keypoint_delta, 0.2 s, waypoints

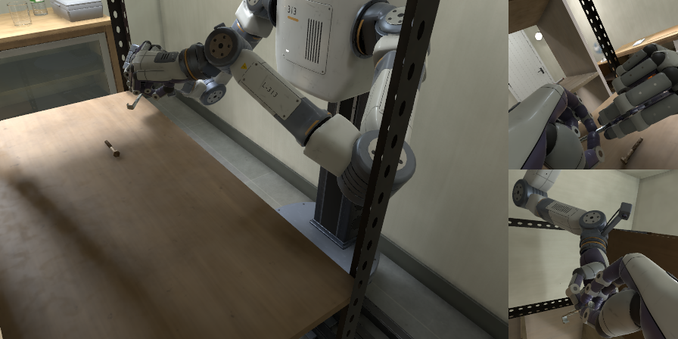R -219 316 777, -11 14 -98, 77 -61 -17, 2, tips 16 36 124, 23 53 125, 6 54 125, -10 40 64, -21 39 57. L -229 327 747, -50 83 23, 86 51 3, 0, tips 18 -39 106, 19 -52 108, 6 -45 63, -10 -42 56, -22 -42 51. Camera 1279, 0 56 83, 100 -1 0

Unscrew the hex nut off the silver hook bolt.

R500499501500490498500510501t500507498i499498499m501497498r500500497l501500498 L481491500545517499534520500t502487494i504517484r500501501l501501501
